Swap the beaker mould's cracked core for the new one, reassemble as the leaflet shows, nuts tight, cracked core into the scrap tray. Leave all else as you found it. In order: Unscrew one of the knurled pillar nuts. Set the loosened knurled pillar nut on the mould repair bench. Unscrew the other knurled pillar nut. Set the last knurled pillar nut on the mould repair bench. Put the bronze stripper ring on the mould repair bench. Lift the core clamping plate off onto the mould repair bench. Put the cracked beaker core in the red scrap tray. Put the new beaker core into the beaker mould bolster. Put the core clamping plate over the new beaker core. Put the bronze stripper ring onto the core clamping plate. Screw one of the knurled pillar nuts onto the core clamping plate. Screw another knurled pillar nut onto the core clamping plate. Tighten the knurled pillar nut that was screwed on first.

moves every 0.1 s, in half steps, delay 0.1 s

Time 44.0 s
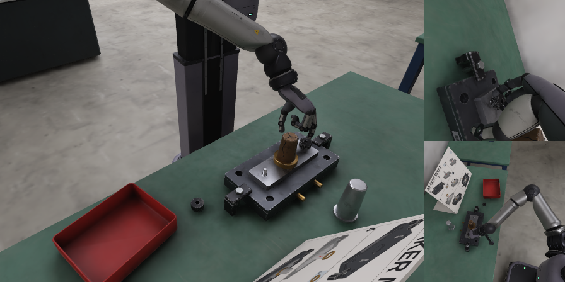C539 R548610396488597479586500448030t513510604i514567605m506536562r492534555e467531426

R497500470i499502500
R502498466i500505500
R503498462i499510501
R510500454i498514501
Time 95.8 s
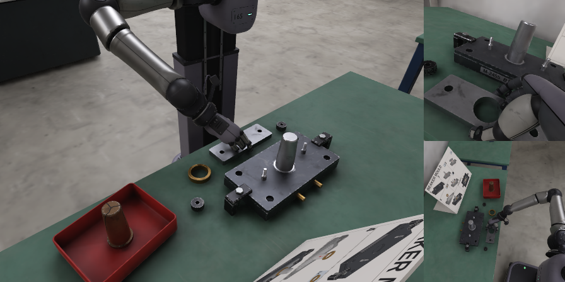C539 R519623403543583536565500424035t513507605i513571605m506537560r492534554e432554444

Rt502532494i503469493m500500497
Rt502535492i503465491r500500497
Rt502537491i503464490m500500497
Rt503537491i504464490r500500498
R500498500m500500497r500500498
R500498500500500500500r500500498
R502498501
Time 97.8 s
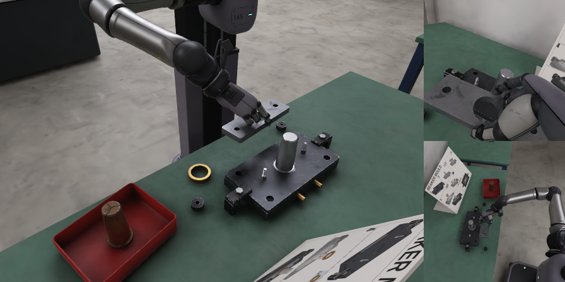C539 R527594393542583536565500424034t512508605i515571606m506538553r492536547e435549440

R565450425e574480442
R571472419
R563494428
R547508447498502499500
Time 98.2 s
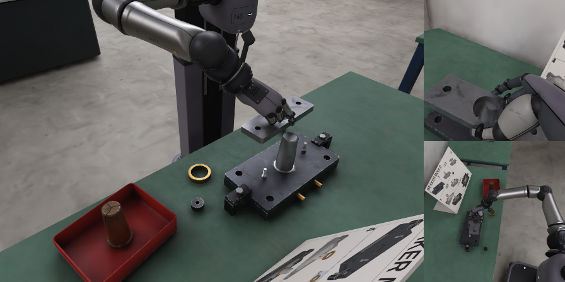C539 R538589380542583537565501424034t513508605i515571606m506538553r492536547e448546431

R526508469t507536491
hold
R504494498
hold
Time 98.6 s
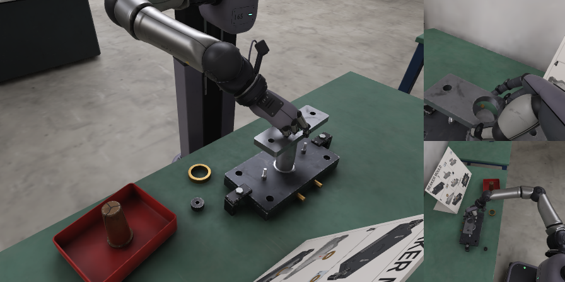C539 R541591376543583536564500424035t514507605i515571606m506538553r492536547e453547428

hold
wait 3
R497490505
hold
hold
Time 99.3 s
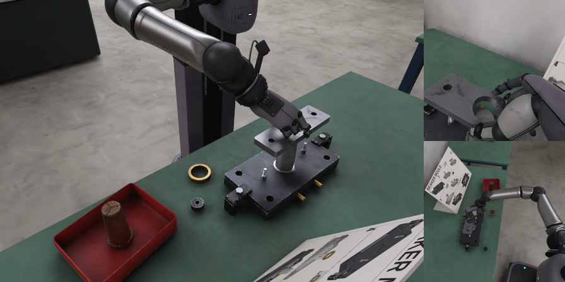C539 R542591376543583536564500423035t515507605i515571606m506538553r492536547e453547428

hold
R500492504
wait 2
R498504503499502502500
R498520503498504503500
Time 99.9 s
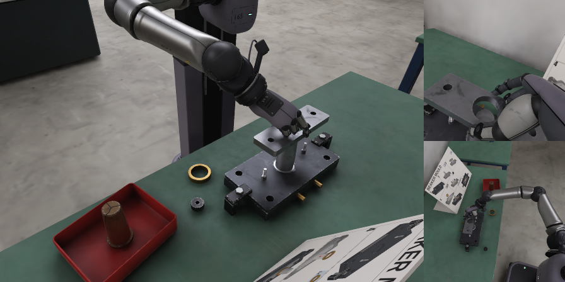C539 R541591376543583536564500423035t515507605i515571606m506538553r492536547e452547428

R498544503
R500558504498502503500
R500564504
R501556503
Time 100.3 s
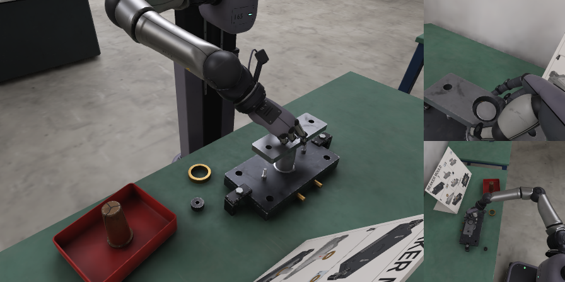C539 R541599376542584535563501422035t515507605i515571606m506538553r492536547e453549428

R500544504
R499532502
R498526503
R500524504
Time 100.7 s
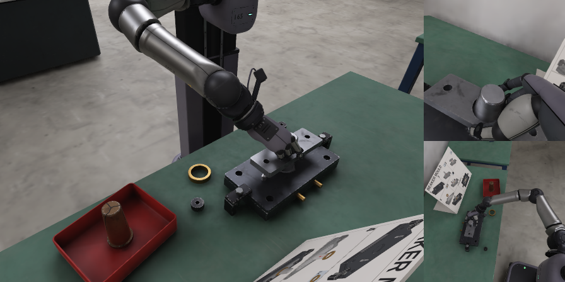C539 R541607376542584535563501422035t515507605i515571606m506538553r492536547e454551427

R500522504
R500522504
R501522503
R501520503
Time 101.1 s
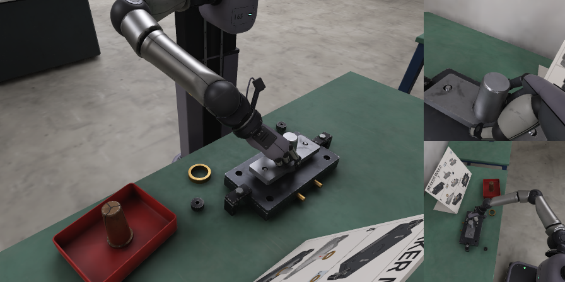C539 R541612376542584534563501422035t514507605i515571606m506538553r492536547e455553427

R500514504
hold
hold
hold
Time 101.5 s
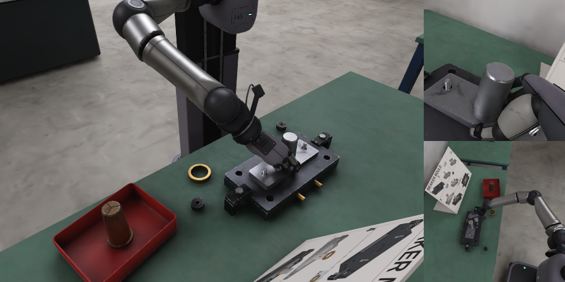C539 R541615376542584534563500422035t515507605i515571606m506538553r492536547e456554427

R500498504t505528495i501470494
R500496504t502510499i499490499
Rt500499500i500501500
Rt500498500i500502500
Rt501497500i501503500
R497494501t501496499i501503500
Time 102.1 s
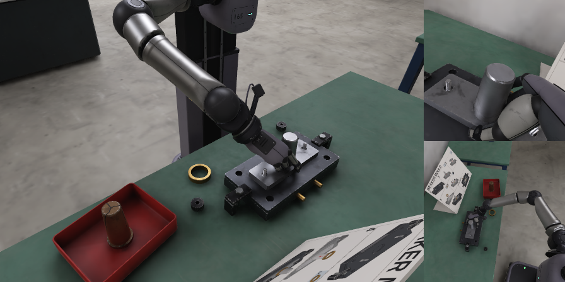C539 R541615376542584534563500422039t514505605i515575606m506538553r492536547e456554427

R485478498t499490499i499510500m500499504r500499504
R468456494502500497500t498493500i498508500m500500505
R440442494506500494500t498496500i498503499m500500505r500499505
R412440495508500491500i499497500m500500505r500499504
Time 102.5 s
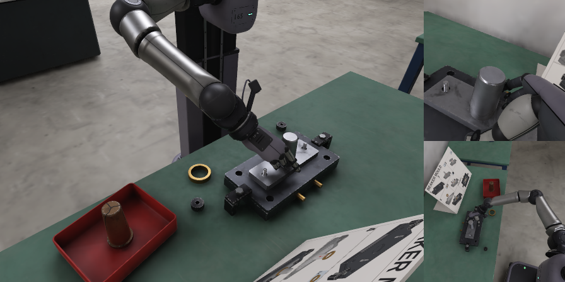C539 R537609375543583535563500422051t513497604i514583606m506538557r492535551e452553428

R384456497510498487500t499501501i499497500r500499504
R368476496510498487500m500499503
R361494496511498486500t500501500m500499502
R361506496511498486500
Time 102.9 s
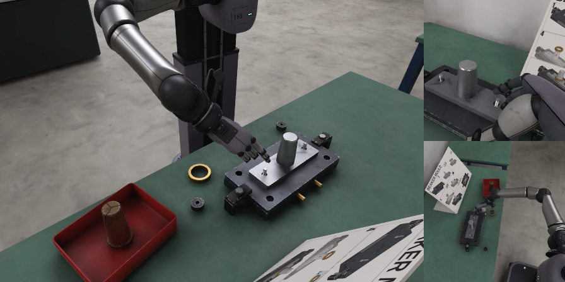C539 R517604374548578540563501423048t512498605i513580606m506537562r492534555e442553435

R367526498511498486500
R379544498508498486500
R402556498507498488500
R428554498505500491500
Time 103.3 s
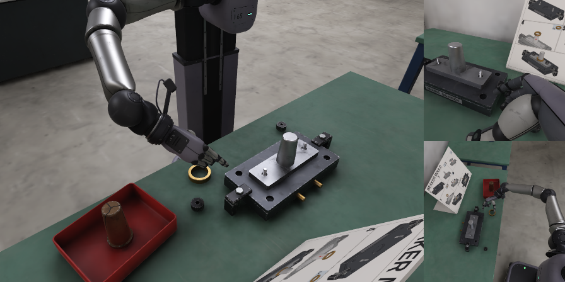C539 R497610374554571545564500423047t513498604i513580606m506536562r492534555e438556438

R458538500503500495500
hold
hold
hold
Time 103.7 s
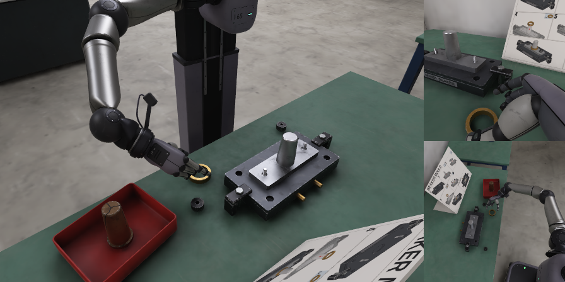C539 R491615373556569546564499423047t513498604i513580606m506536562r492534555e439557437

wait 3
R502500501
R503502499e503510499
hold
hold
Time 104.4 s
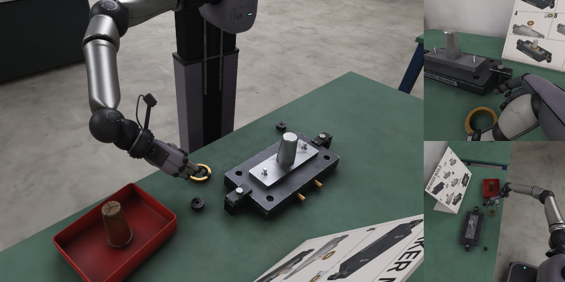C539 R491615373555569546564499423047t513498604i513580606m506536562r492534555e439558437

hold
hold
hold
R504514505
R506532509
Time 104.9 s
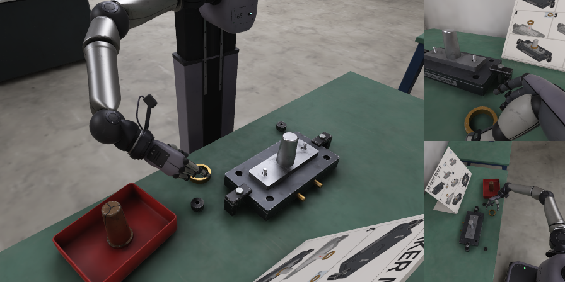C539 R492616373556569546564500423047t513498604i513580606m506536562r492534555e439559437

R509544512
R512544512
R509532508
hold
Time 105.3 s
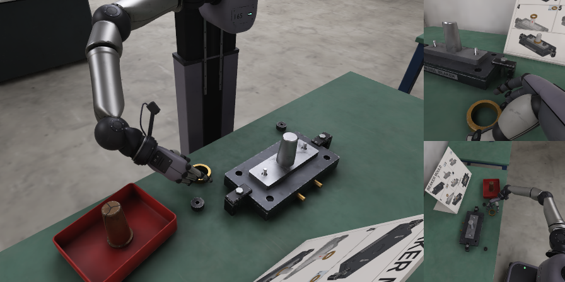C539 R493622375556569546564499423047t513498604i513580606m506536562r492534555e440561437

hold
R501500503
hold
hold
Rt500509500i500493500
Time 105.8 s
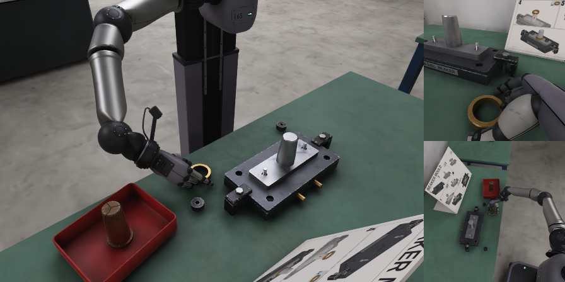C539 R493624375556569546564499423047t513498604i513580606m506536562r492534555e441561436

Rt500513500i500489500
Rt500513500i500489500
Rt500511500i500490500
Rt500502500i500498500
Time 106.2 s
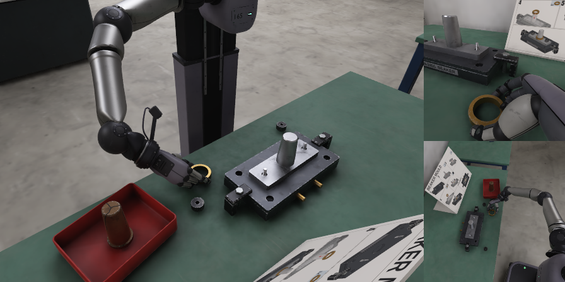C539 R493624375556569546564499423032t513509605i513571606m506536562r492534555e441561437

Rt501508500i501491500m500500498r500500498
Rt501516498i501484498m500500497
Rt501517498i501483498r500500497
Rt501520497i502481497m500500497
Rt501520497i502481497m500500497r500500498
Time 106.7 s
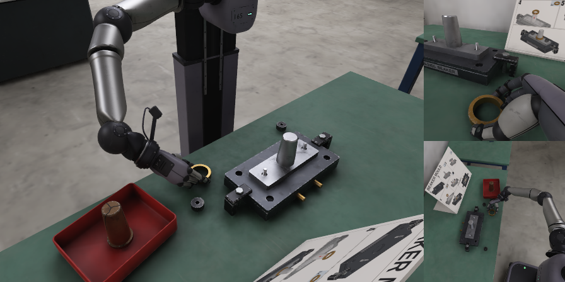C539 R493624375556569546564499423031t513509605i513569606m506536559r492534552e441561437

R503488502r500500498
R506470501m500500497r500500498
R518444502
R538418503m500500497r500500498
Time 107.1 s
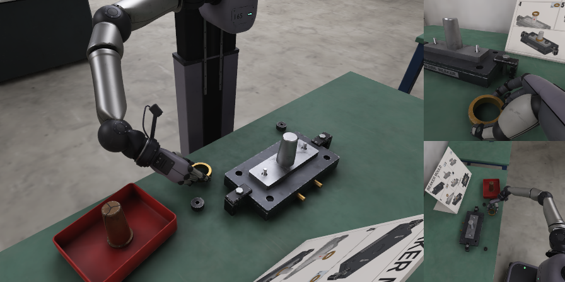C539 R494620375555569546564500423031t513509605i513569606m506536555r492534550e439560437

R557398502502500501500
R571384504
R578380503m500501499r500501499
R583382502
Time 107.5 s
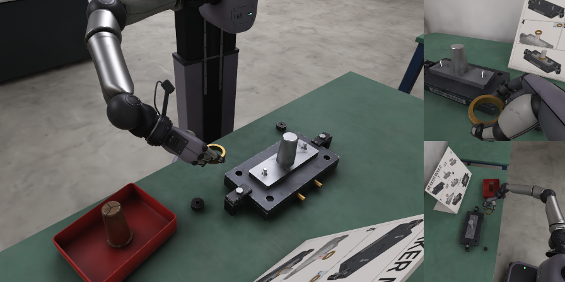C539 R504603375555569547564501423031t513509605i513569606m506537553r492534549e437554438

R594400504
R610428505
R626456505r500501499e546492463
R638478505e560496457
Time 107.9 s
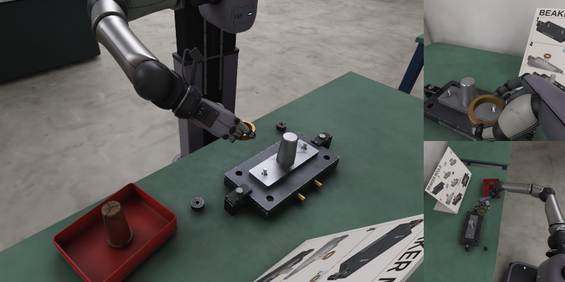C539 R521590375555569547564501423031t513509605i513569606m506537553r492535548e442551435

R631496506e563500459
R608508504e560502467
R575514504e544508478
hold
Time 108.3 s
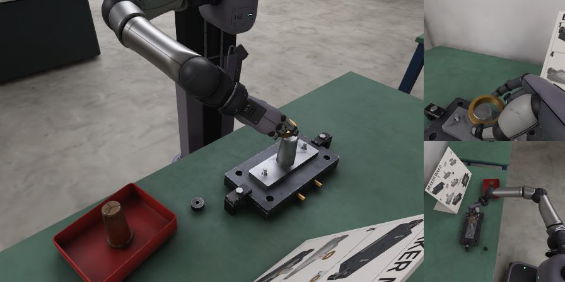C539 R539591376555569547564501423031t513509605i513569606m506537553r492536547e451551429

R517504503
hold
hold
hold
R501510503499500502500
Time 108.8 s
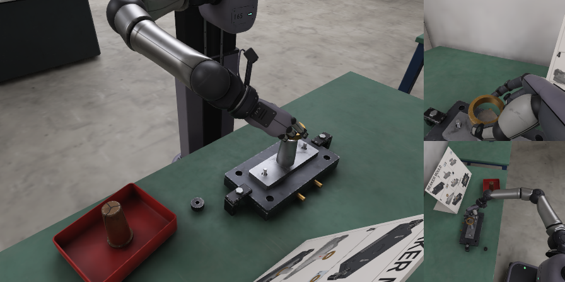C539 R541591376555569547564501423031t513509605i513569606m506537553r492536547e453552428

R501524503
R501546503
R502560501499500502500
R501568503
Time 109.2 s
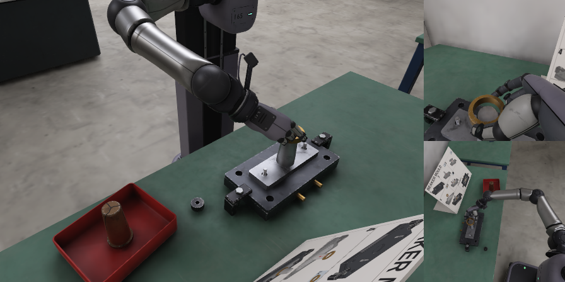C539 R541596376555570546564501423031t513509605i513569606m506537553r492536547e453554428

R501566503
R499556502
R499544502
R501534503
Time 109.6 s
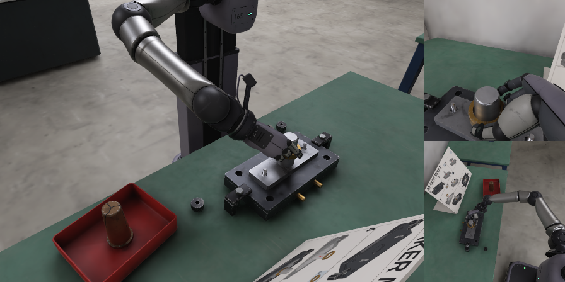C539 R541607376554570546564501423031t513509605i513569606m506537553r492536547e455558427

R501528503
R501518503
hold
hold
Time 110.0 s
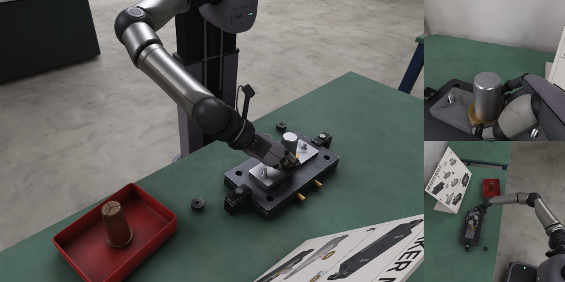C539 R541611376554570546564501423031t513509605i513569606m506537553r492536547e456559427

hold
hold
Rt501510499i501490499
R500496500t500499500i500499500
Rt500498500i500501500
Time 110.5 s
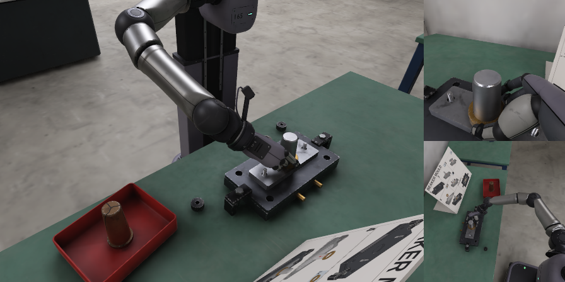C539 R541612376554570546564501423032t513509605i513570605m506537553r492536547e456559427

Rt500498500i500503500
Rt500497500i500504500
R499492502t500493500i500507500m500500502r500499502
R492474497498500503500m500500505r500499504
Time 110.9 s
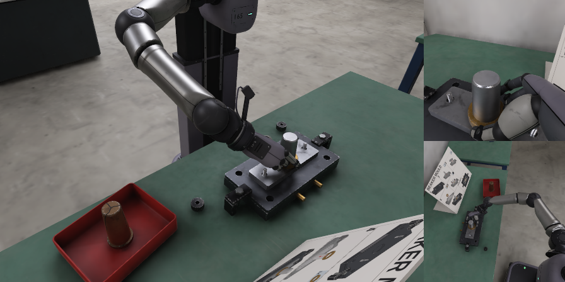C539 R541611376554570546564501423037t512505605i513573606m506537553r492536547e456559427

R482456491493498507500t500496500m500499506r500498505
R455452477485496517500m500499506r500499505
R428462467477496526500m500500505r500499504
R407476457471494532500r500500503
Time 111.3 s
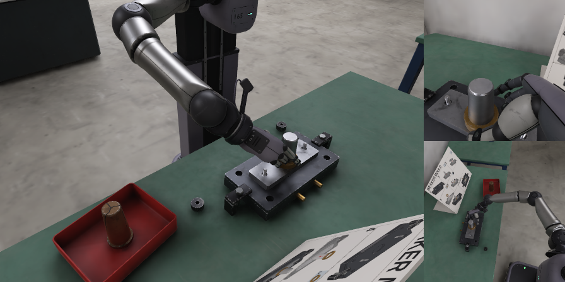C539 R537606373550575543565501424044t512500605i513578606m506536560r492534553e453555428

R393486453467494534500e470480514
R388492449466494536500e474488515
R386494448466494536500
R387496447466494536500
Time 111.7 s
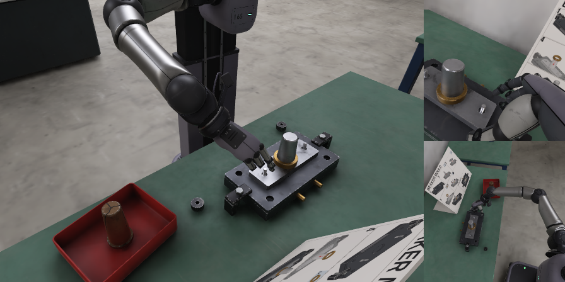C539 R519604365533590530567499426045t512500605i513578606m506537562r492534555e449552430

R391502449466494536500
R402520456466494536500
R417540463466494536500
R440554475471494532500
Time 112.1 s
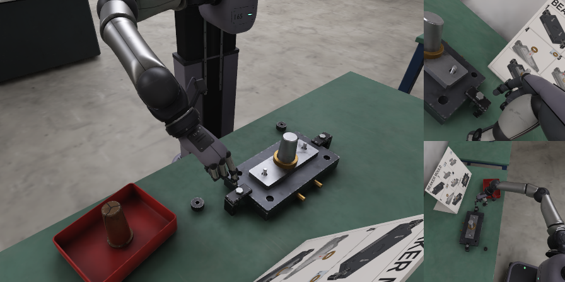C539 R501606356514598512570499429045t512500605i513578606m506537562r492534555e446551432

R460556485477496526500
R481540493
R492520497492498509500
hold
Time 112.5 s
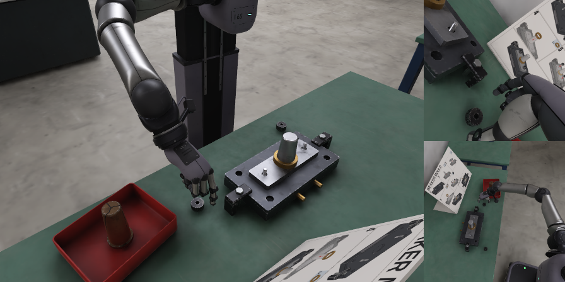C539 R494614352501600501572500430045t512500605i513578606m506537562r492534555e445552432

hold
hold
R502516501t500503500i500496500
R502530501t500511500i500489500
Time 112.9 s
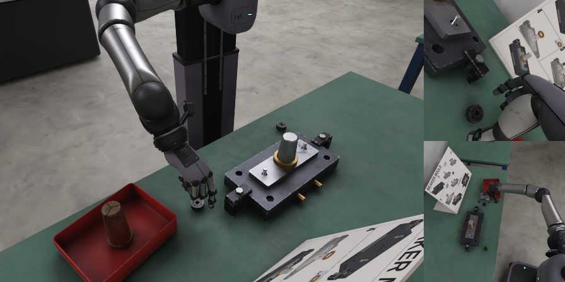C539 R494615352500600500572500431045t512500605i513578606m506537562r492534555e446552432

R500542500t500511500
R500540500t500502500i500498500
R500528500t500507499i500493499m500500499r500500499
Rt500501500i500498500m499500500r500500501
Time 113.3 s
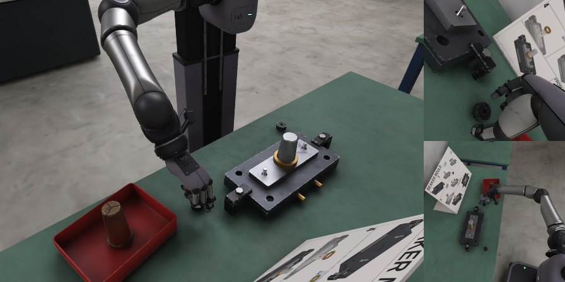C539 R494621352500600500572500431032t512509605i513569606m506537562r492534555e447554431

Rt500503500
R501500503t500504500i500496500r500500501
Rt500501500i500501500m500500501
Ri500501500
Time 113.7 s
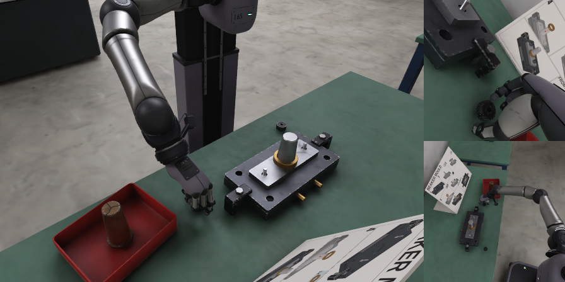C539 R494623352500600500572500431025t512513605i513564605m505537562r492534556e448554431

Rt500507500i500493500
Rt500512500i500488500
Rt500512500i500488500
Rt500501500i500498500
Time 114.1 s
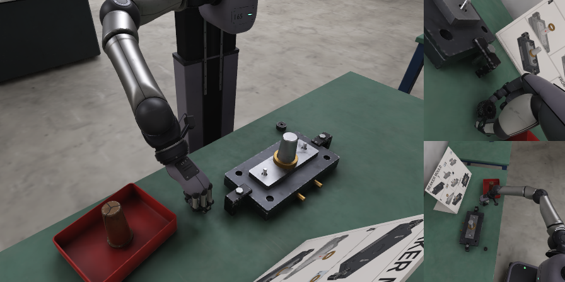C539 R494623352500600500572500431014t512521605i513557606m505537563r492534556e447554431

Rt501505498i501494498m500500499r500500499
Rt501511497i501488496m500500497r500500497
Rt502515496i502485495
Ri502487496m500500497
Rt501516496i502486496m500500497r500500498
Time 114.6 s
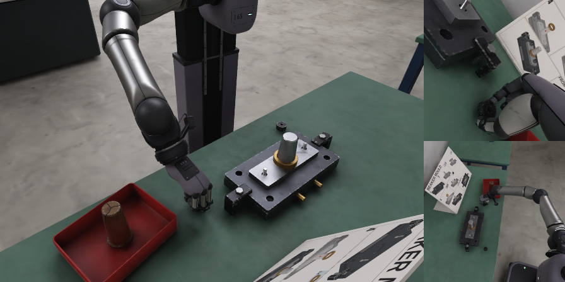C539 R494623352500600500572500431013t513521604i513556605m505537560r492534553e447554431

Rr500500498
R503486502m500500497r500500498
R505470503501498498500
R512444507501488498500i502485496m500500498r500500498
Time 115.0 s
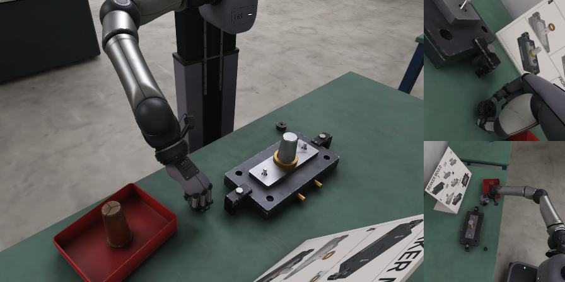C539 R494622352500600500572500431012t512522604i513556605m505537557r492534551e447554431

R523420512500476500500m500500498r500500498
R542408519500462500500e502484497
R560414525500454500500m500500498r500501498e512486491
R580434533500450500500e527490484
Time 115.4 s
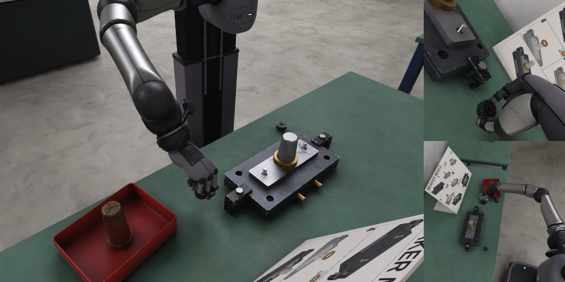C539 R498610354500600500581500441012t512522604i512556605m505537554r492534549e447551431

R601460542500450500500e537494478
R615480545500450500500
R622492550500448500500m500501499r500501499
R613500546500452500500
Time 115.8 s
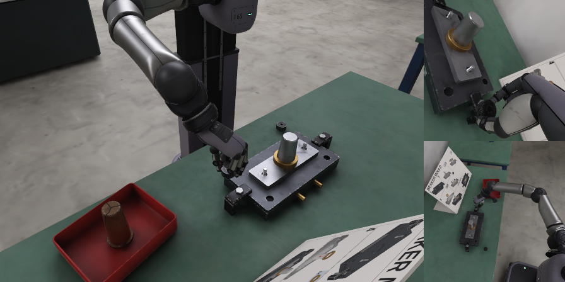C539 R514604360500600500594500467012t512522604i512556605m505537553r492535548e454550427

R592506538500460500500
R561508526501472498500
R533506516
R514502508
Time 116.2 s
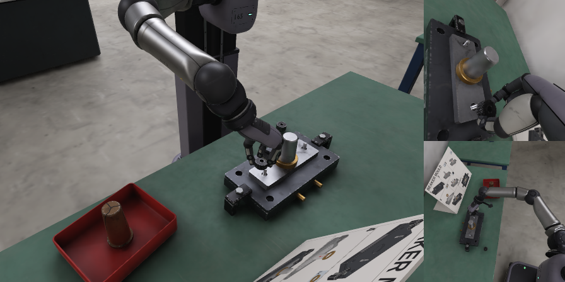C539 R528605365500600500599500487013t512522604i512556605m505538552r492536547e461551424

hold
hold
hold
R501502503
R499508502499500502500
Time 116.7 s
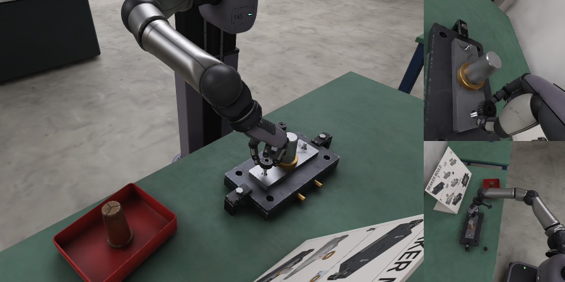C539 R529605366501600500599499489013t512522604i512556605m505538552r492536547e462551424

R499512502
R499516502
R501516503500502500500
R501518503500508500500
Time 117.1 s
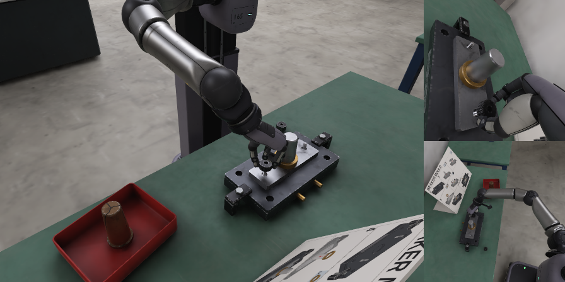C539 R529608366500600500599500489013t512522604i512556605m505538552r492536547e462552424

R501512503500520500500
R499506502500534500500
R501500503500542500500e474492508
R501500503500546500500
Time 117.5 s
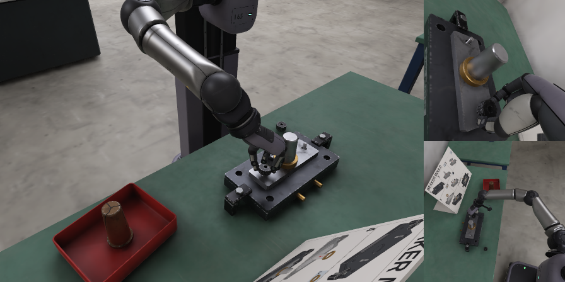C539 R529610366500600500597500477012t511522604i512556605m505538552r492536547e460551425

R501500503500548500500
R501500503500546500500
R501500503500534500500
hold
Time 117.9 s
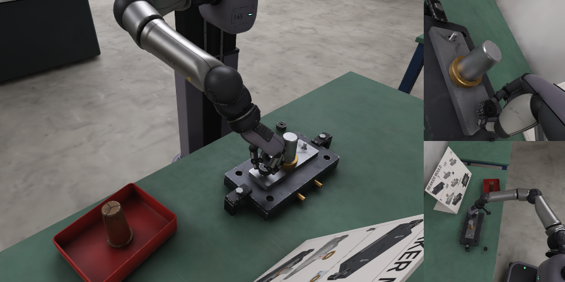C539 R529610366500600500588500453012t511522604i512556605m505538552r492536547e457548426

hold
hold
hold
hold
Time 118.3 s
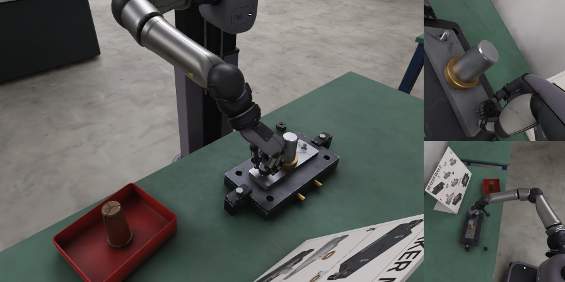C539 R529610366500600501585500448013t511522604i512557605m505538552r492536547e456548426

Rt501507498i501492498
R499498502t501500500i500499500
R498498503t500498500i500501500
R495500504t500497500i500503500
R493498507t500496500i500503500
R488496509t500493500i500507500m500499502r500499502
R482494514498500499500t501491500i500510499m500500505r500499504
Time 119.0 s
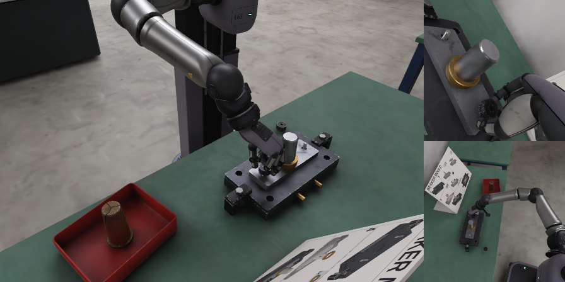C539 R528610366500600501585500448019t511518604i512562606m505538553r492536547e455548427

R475494517i501509499m500500506r500498505
R469494509t501496500i501506499m500500505r500499505
R463496498t501498500m500500504r500499505
R457496497i500496500m500499504
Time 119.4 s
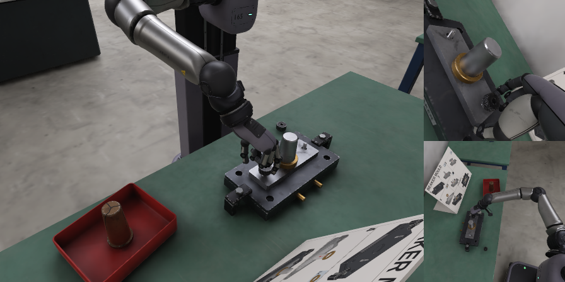C539 R524609368500600500586500448034t512511604i513577605m505537559r492534553e451548429

R455498500i500492500r500500502
R468496513i500487501
R488496523i501485501
R512496526499498502500i501487501
